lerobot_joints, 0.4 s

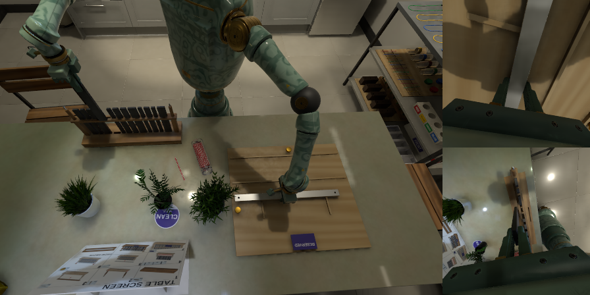R joints 109 16 -102 67 139 -106 -55, 562 -99 385, 1 1 -100, -67 -74 -2, 9. L joints 22 81 -75 58 131 -45 -69, 205 685 25, -2 0 -100, -67 -75 1, 30. Torso joints 394. Base. Camera 623 680 1013, -35 -32 -88, -70 71 2
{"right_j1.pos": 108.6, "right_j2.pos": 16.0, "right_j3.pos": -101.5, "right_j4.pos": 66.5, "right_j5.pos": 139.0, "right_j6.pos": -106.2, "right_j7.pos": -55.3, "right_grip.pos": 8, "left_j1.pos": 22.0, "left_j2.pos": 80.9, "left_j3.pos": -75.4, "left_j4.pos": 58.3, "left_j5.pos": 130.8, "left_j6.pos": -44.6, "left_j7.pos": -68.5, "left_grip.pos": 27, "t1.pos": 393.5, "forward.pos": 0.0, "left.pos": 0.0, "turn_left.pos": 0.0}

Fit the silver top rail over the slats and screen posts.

{"right_j1.pos": 109.6, "right_j2.pos": 16.9, "right_j3.pos": -103.3, "right_j4.pos": 68.2, "right_j5.pos": 139.4, "right_j6.pos": -104.4, "right_j7.pos": -55.9, "right_grip.pos": 0, "left_j1.pos": 22.4, "left_j2.pos": 82.1, "left_j3.pos": -75.5, "left_j4.pos": 59.9, "left_j5.pos": 130.2, "left_j6.pos": -44.7, "left_j7.pos": -67.5, "left_grip.pos": 1, "t1.pos": 394.4, "forward.pos": 0.0, "left.pos": 0.0, "turn_left.pos": 0.0}
